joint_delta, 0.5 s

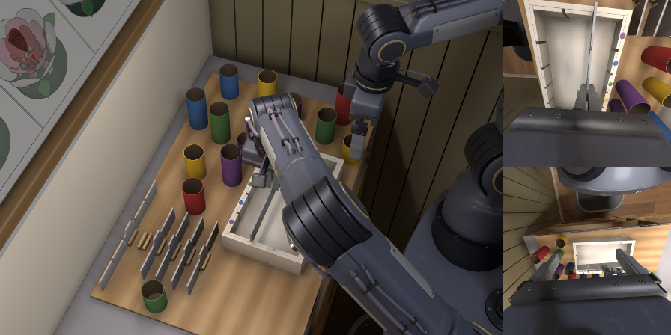R joints -20 -2 9 110 -17 82 33, 309 -153 261, 0 0 -100, 0 100 0, 110. L joints -25 52 20 81 -31 64 -36, 455 -89 101, -1 -6 -100, 100 -4 0, 2. Torso joints 500. Base. Camera 235 605 1183, 21 -54 -82, -94 -34 -1

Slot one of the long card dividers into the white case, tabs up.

L485520486492487506512498 B500500500
